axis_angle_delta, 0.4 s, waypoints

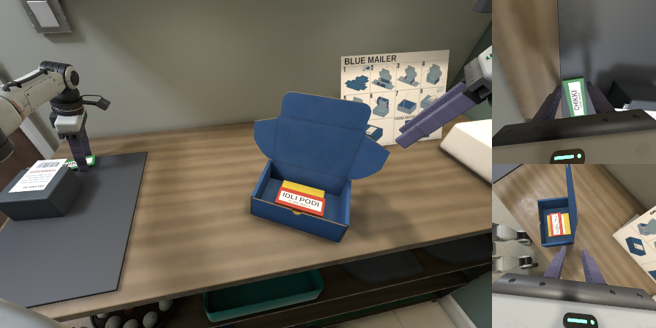R 594 -145 229, 7 41 -91, 96 -28 -5, 39. L 462 680 24, -14 15 -98, -74 -67 0, 64. Base. Head 20 42. Camera 148 29 474, 70 26 -67, 34 -94 0

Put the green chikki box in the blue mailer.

right position: 0.0 0.0 0.0
left position: 0.0 0.0 0.1; gripper: 6.1
base: 0.0 0.0 0.0
